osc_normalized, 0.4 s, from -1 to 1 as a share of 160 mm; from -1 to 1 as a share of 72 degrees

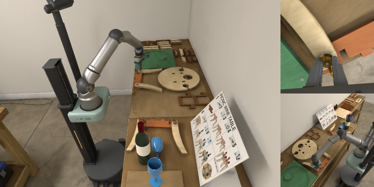R 369 484 67, -4 0 -100, -44 -90 2, 16. Base. Camera 501 -976 929, -8 78 -62, 100 4 -8

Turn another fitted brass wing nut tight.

[0.001, -0.001, -0.001, -0.031, 0.000, -0.672, 1.00, 0.000, 0.000, 0.000]
